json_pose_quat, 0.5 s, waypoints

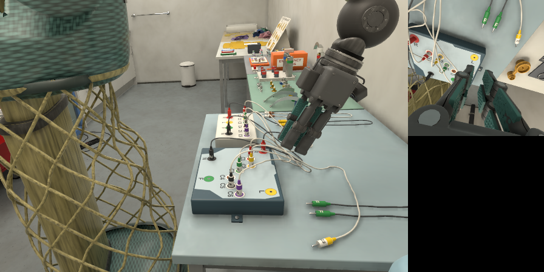R 521 -444 173, -43 6 -90, -20 -98 3, 19. Base. Camera 290 -896 424, 10 90 -43, 99 -15 -7
{"arm": {"position": [0.521, -0.444, 0.173], "rotation": [0.006, -0.969, 0.103, 0.224], "gripper": 0.019}, "base": [0.000, 0.000, 0.000]}

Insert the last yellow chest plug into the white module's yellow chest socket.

{"arm": {"position": [0.562, -0.526, 0.147], "rotation": [-0.013, -0.910, 0.002, 0.415]}, "base": [0.000, 0.000, 0.001]}
